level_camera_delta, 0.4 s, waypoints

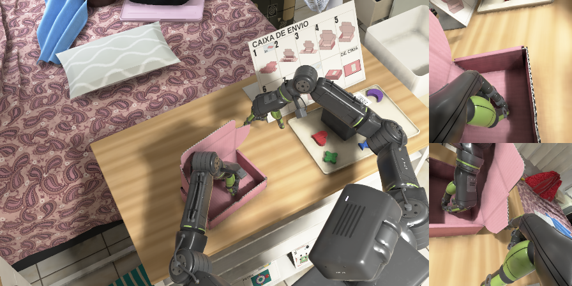R 89 1200 919, -5 100 1, -100 -5 -1, 72, tips 15 -12 123, 15 105 124, 6 44 74, -10 40 66, -21 39 60. L -10 1332 764, 8 95 -29, -45 -23 -86, 0, tips 15 -39 125, 18 -47 124, 7 -45 63, -10 -43 56, -22 -42 51. Base. Camera 1347, -4 81 58, 100 5 0

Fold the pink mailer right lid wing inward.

R508503455499496504500t500500500i501500500m500500500r500500500l500500500 L499512497499500500500t503478491i502515493m500500500r500500500l501501500
